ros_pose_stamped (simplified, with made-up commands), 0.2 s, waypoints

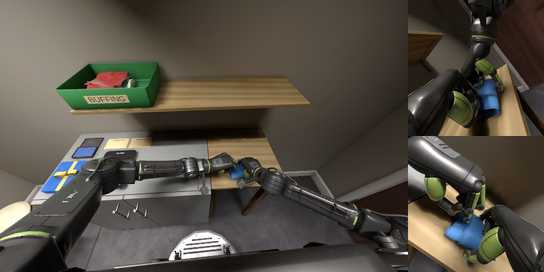R 403 -217 824, 17 7 -98, 98 9 18, 41, tips 15 8 124, 15 85 125, 6 43 74, -10 40 66, -22 39 60. L 405 -175 847, 13 -60 -79, -14 78 -61, 0, tips 21 -44 81, 17 -48 125, 6 -43 74, -10 -40 66, -22 -39 60. Base. Camera 101 -8 1441, 67 -5 -74, -8 -100 0
right_pose: {position: {x: 0.4031, y: -0.2175, z: 0.8240}, orientation: {x: 0.669, y: 0.737, z: 0.083, w: 0.041}}
right_gripper: {position: 0.0412}
right_thumb: {thumb_x: 0.0151, thumb_y: 0.0079, thumb_z: 0.1242}
right_index: {index_x: 0.0151, index_y: 0.0850, index_z: 0.1253}
right_middle: {middle_x: 0.0059, middle_y: 0.0432, middle_z: 0.0744}
right_ring: {ring_x: -0.0098, ring_y: 0.0398, ring_z: 0.0660}
right_little: {little_x: -0.0216, little_y: 0.0392, little_z: 0.0599}
left_pose: {position: {x: 0.4053, y: -0.1753, z: 0.8468}, orientation: {x: -0.088, y: 0.942, z: -0.322, w: 0.037}}
left_gripper: {position: 0.0000}
left_thumb: {thumb_x: 0.0212, thumb_y: -0.0445, thumb_z: 0.0806}
left_index: {index_x: 0.0172, index_y: -0.0479, index_z: 0.1246}
left_middle: {middle_x: 0.0059, middle_y: -0.0434, middle_z: 0.0741}
left_ring: {ring_x: -0.0102, ring_y: -0.0400, ring_z: 0.0659}
left_little: {little_x: -0.0220, little_y: -0.0386, little_z: 0.0599}
base: {forward: 0.0000, left: 0.0000, turn_left: 0.000}

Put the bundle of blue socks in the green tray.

right_pose: {position: {x: 0.4035, y: -0.2172, z: 0.8239}, orientation: {x: 0.668, y: 0.737, z: 0.091, w: 0.050}}
right_gripper: {position: 0.0379}
right_thumb: {thumb_x: 0.0152, thumb_y: 0.0098, thumb_z: 0.1247}
right_index: {index_x: 0.0150, index_y: 0.0829, index_z: 0.1255}
right_middle: {middle_x: 0.0059, middle_y: 0.0432, middle_z: 0.0746}
right_ring: {ring_x: -0.0099, ring_y: 0.0398, ring_z: 0.0661}
right_little: {little_x: -0.0214, little_y: 0.0392, little_z: 0.0600}
left_pose: {position: {x: 0.4047, y: -0.1720, z: 0.8596}, orientation: {x: -0.087, y: 0.942, z: -0.323, w: 0.037}}
left_thumb: {thumb_x: 0.0209, thumb_y: -0.0446, thumb_z: 0.0804}
left_index: {index_x: 0.0175, index_y: -0.0471, index_z: 0.1242}
left_middle: {middle_x: 0.0059, middle_y: -0.0433, middle_z: 0.0740}
left_ring: {ring_x: -0.0103, ring_y: -0.0400, ring_z: 0.0657}
left_little: {little_x: -0.0219, little_y: -0.0386, little_z: 0.0598}
base: {forward: 0.0000, left: 0.0001, turn_left: 0.000}
